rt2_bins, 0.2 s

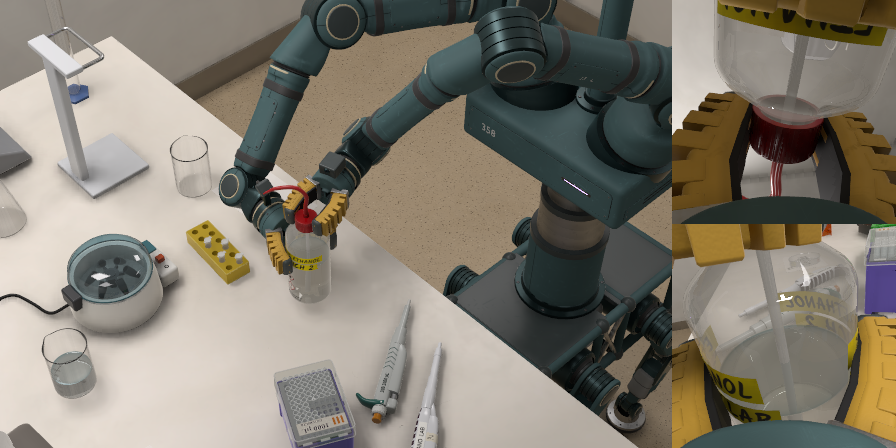R 659 -87 996, 7 100 0, 100 -7 0, 67. L 660 -89 1076, 95 29 -9, -29 96 -1, 34. Camera 1452 915 2375, -45 -53 -72, -75 66 -2

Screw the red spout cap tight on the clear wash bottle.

0 128 128 128 128 128 128 75 128 127 127 128 128 71 250
